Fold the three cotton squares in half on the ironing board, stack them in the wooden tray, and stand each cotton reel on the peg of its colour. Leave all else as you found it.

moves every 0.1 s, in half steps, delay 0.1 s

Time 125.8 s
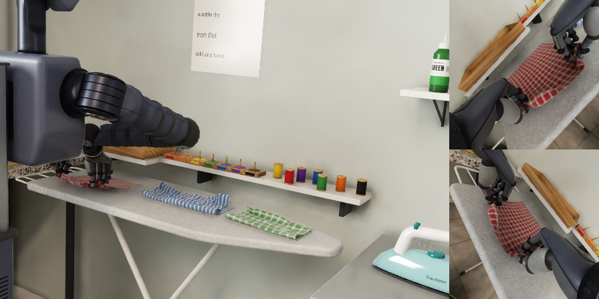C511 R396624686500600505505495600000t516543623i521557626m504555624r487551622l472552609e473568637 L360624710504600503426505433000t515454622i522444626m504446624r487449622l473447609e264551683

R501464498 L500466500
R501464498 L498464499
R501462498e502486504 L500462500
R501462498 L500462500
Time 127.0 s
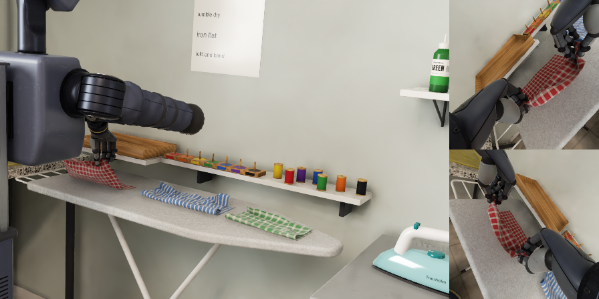C511 R399606690500600501505499600000t516543623i521557626m504555624r487551622l472552609e475558639 L362606714501600501426501433000t516454622i523444626m505446624r487449622l473447609e264547683

R502498504
hold
hold
hold
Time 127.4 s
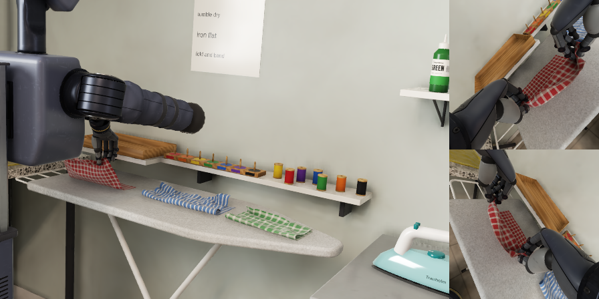C511 R399606690499600500505500600000t516543623i521557626m504555624r487551622l472552609e476557639 L363606715500600500426500433000t516454622i523444626m505446624r487449622l473447609e265548685

hold
hold
R501502498
hold
hold
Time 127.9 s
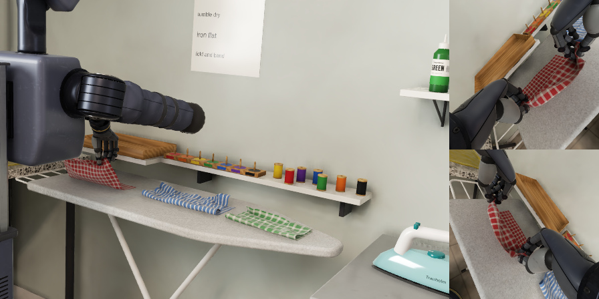C511 R400606691499600500505500600000t516543623i521557626m504555624r487551622l472552609e476557639 L363606715500600500426500433000t516454622i523444626m505446624r487449622l473447609e265548685

hold
R503506499 L500508500
R502514501 L502516501
R503520502 L503520502e507500507
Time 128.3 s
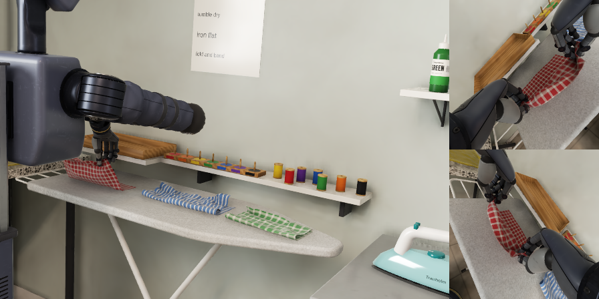C511 R400607690499600500505500600000t516543623i521557626m504555624r487551622l472552609e476557639 L363607715500600500426500433000t516454622i523444626m504446624r487449622l473447609e265548685

R504520505 L504520505e507502507
R506520506 L506518509
R507518507498500499500 L508518510
R512516515 L510516514
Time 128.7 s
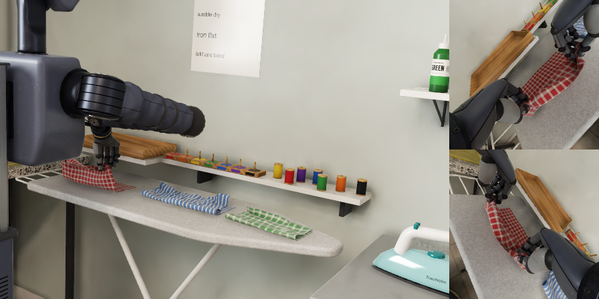C511 R401612692500600500505500600000t516543623i521557626m504555624r487551622l472552609e476559638 L364612716500600500426500433000t516454622i523444626m504446624r487449622l473447609e267550686

R514512519 L512512518
R516510523 L516510523
R518510524 L517510525
R516514523 L515512524
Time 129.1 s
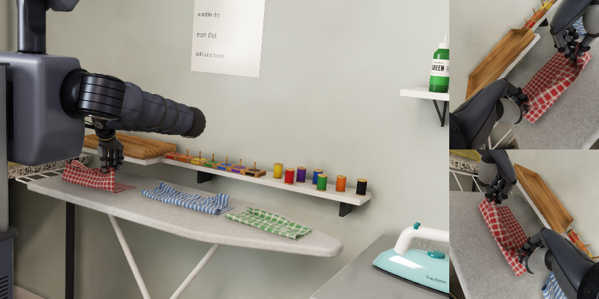C511 R404615697500600500505500600000t516543623i521557626m504555624r487551622l472552609e477560637 L367615721500600500426500433000t516454622i523444626m505446624r487449622l473447609e271554689

R514516519 L513514520501500503500
R511516517497500501500 L511516517498500503500
R510516514496500499500 L509518515497500505500
R508518513496500499500 L508518513496500507500
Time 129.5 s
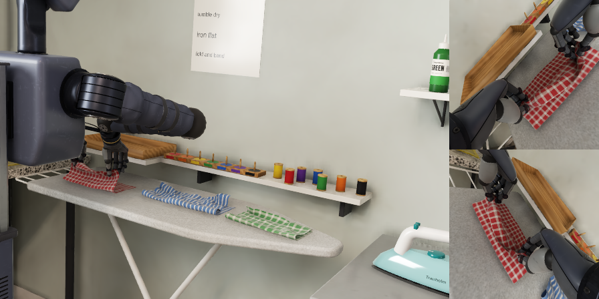C511 R407618700500600498505502600000t516543623i521557626m504555624r487551622l472552609e477561637 L370618725498600498426498433000t516454622i523444626m504446624r487449622l473447609e274556692

R507518512494500501500 L510518511494500506500
R506516509494500501500 L507516512495500504500
R505512508496500499500 L505512508497500505500
R502508504 L502506504
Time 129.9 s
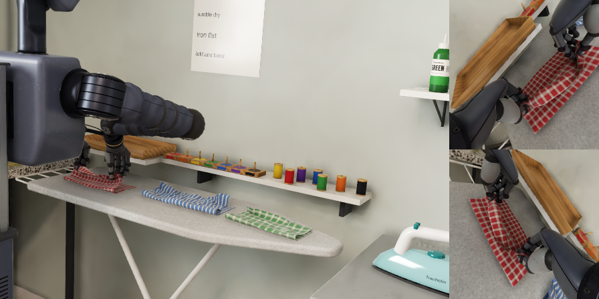C511 R408622703499600494505506600000t516543623i521557626m504555624r487551622l472552609e476561637 L371622727494600495426492433000t516454622i523444626m504446624r487449622l473447609e278559694

hold
hold
hold
hold
R509504504 L500504507
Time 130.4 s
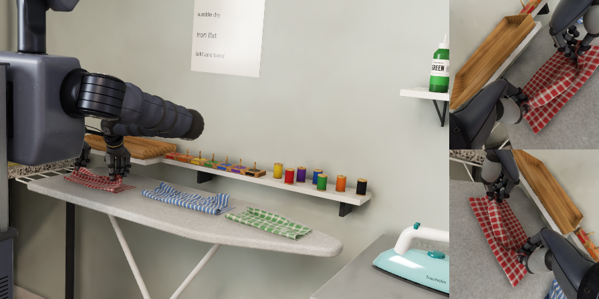C511 R408622703500600494505506600000t516543623i521557626m504555624r487551622l472552609e475562638 L371622728493600494426491433000t516454622i523444626m504446624r487449622l473447609e279559695

R517508506t503527486i499481492m500493497r500502500l500502500 L502508516t503477487i497518492m500507496r500498500l499498500
R513506506t500508496i500492496m500499499r500505500l500506500 L503508514t501495498i498507497m500501499r500495500l499495500
Rt499494501i500500499m500502500r500507500l500507500 Lt500509502i498499499m500497500r500493500l500495500
Rt499491502m500503501l500506500 Lt500511503i499498500m500496501r500494500l500494500
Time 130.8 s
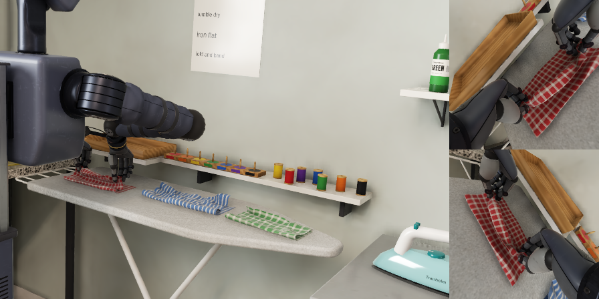C511 R411624704500600493505507600000t516544622i521558625m504555624r487554622l472556609e476562637 L372624730493600494426491433000t515454622i522443626m504445624r487446622l472444609e280560696

Rt499490502m500504501 Lt500512503i499499500
R500500500t499495501m500502500 Lt500506501
Rt500497500i500503500m500503500r500503500l500503500 Lt500503500i500498500m500498500r500498500l500497500
Rm500502500 Lr500498500
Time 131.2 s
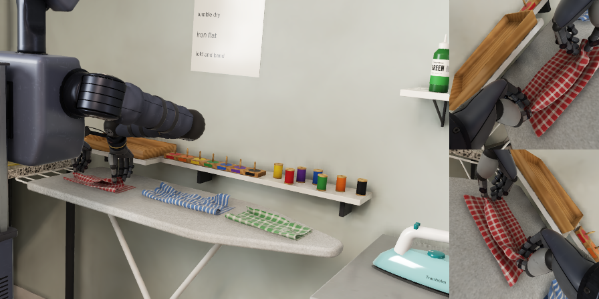C511 R411624704500600494505506600008t515534624i521557625m504559625r487558622l472560609e476562637 L372623730493600494426491433009t515466625i521442625m504441625r487441622l472439609e280560696

Rt500497500i500504500m500503500r500504500l500504500 L502500501t500503500i500496500m500496500r500496500l500496500
R500500500 Lt500502500m500497500
R502500501t500496500i500504500m500504500r500504500l500504500 L502498501t500503500i500496500m500496500r500496500l500496500
R502498504 L503498502t500503500i500497500
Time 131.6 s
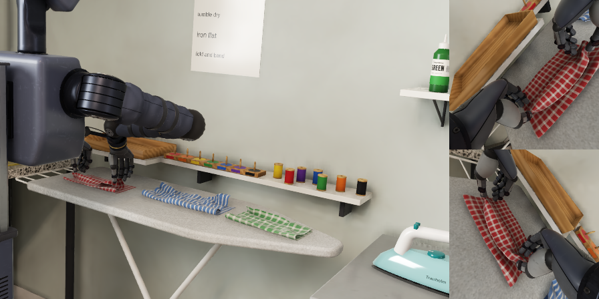C511 R411624704500600494505506600016t515531624i521562625m504563625r487563622l472565609e476562637 L372623730493600494426491433017t515469624i521438625m504437625r487437622l472435609e280560696

R502498504500502500500t500496500i500504500m500504500r500504500l500504500 L502498504t500504500i500496500m500497500r500496500l500497500
R501498503 L501498503501500498500m500497500l500497500
R502498501t500496500i500504500m500504500r500504500l500504500 L502498501t500504500i500497500m500496500r500496500l500497500
R503498502502502501500 L502498501i500497500r500497500l500497500
